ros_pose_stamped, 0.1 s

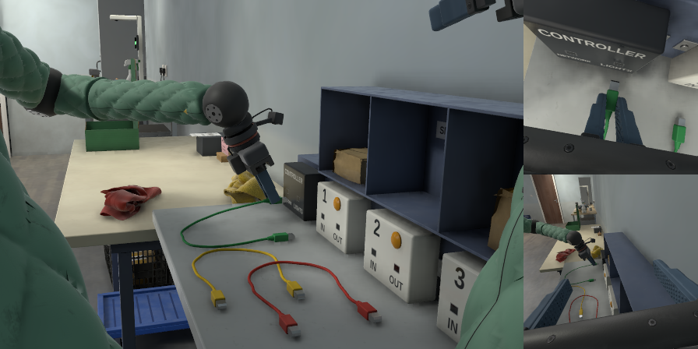R 602 -310 374, 34 93 -16, 93 -31 20, 110. L 682 261 51, 45 -8 -89, -19 -98 0, 14. Camera 174 -656 327, 46 86 -22, 89 -46 1
right_pose: {position: {x: 0.6024, y: -0.3098, z: 0.3744}, orientation: {x: -0.579, y: -0.497, z: -0.565, w: 0.315}}
right_gripper: {position: 0.1100}
left_pose: {position: {x: 0.6817, y: 0.2612, z: 0.0512}, orientation: {x: 0.968, y: -0.092, z: 0.233, w: 0.021}}
left_gripper: {position: 0.0137}

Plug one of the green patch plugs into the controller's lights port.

right_pose: {position: {x: 0.6031, y: -0.3099, z: 0.3741}, orientation: {x: -0.579, y: -0.497, z: -0.564, w: 0.315}}
left_pose: {position: {x: 0.6986, y: 0.2571, z: 0.0511}, orientation: {x: 0.968, y: -0.092, z: 0.233, w: 0.021}}
left_gripper: {position: 0.0004}
